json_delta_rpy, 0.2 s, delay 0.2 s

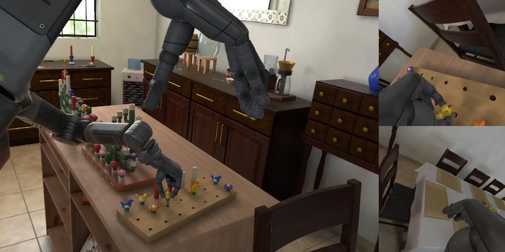R 440 -320 534, 0 0 -100, 100 0 0, 96, tips 15 -12 123, 21 106 124, 4 106 125, -13 107 122, -28 104 102. L 493 226 69, 0 0 -100, -100 5 0, 6, tips 15 -30 124, 16 -59 125, 6 -44 72, -10 -41 64, -21 -39 57. Base. Camera 352 -688 637, 19 92 -34, 98 -17 8

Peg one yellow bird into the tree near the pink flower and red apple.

{"right": {"position": {"x": 0.4, "y": -0.3, "z": -0.2}}, "left": {"position": {"x": -18.1, "y": 18.4, "z": 33.5}, "rotation": {"roll": -0.7, "pitch": -0.2, "yaw": 1.0}, "grip": 0.00, "middle": {"middle_x": 0.0, "middle_y": -0.1, "middle_z": -1.5}, "ring": {"ring_x": 0.0, "ring_y": 0.0, "ring_z": -1.6}, "little": {"little_x": -0.4, "little_y": 0.8, "little_z": -1.4}}}
